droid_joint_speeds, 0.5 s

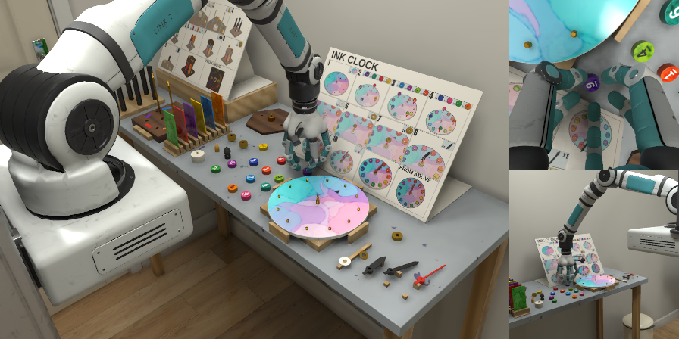R joints -18 64 77 0 39 -52, 649 196 38, 0 0 -100, 34 94 0, 38, tips 0 -27 147, 26 -8 147, 16 22 147, -16 22 147, -26 -9 147. Torso joints 812. Base. Camera -62 -584 721, 48 68 -55, 79 -61 -7

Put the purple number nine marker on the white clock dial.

[0.00, 0.06, -0.04, 0.00, -0.02, 0.00, 0.76, 0.000, 0.000, 0.000, 0.000, 0.000, 0.000, 0.000, 0.000, 0.000, 0.000, 0.000, 0.000, 0.000, 0.000, 0.000, 0.000, 0.000, 0.000, 0.000]
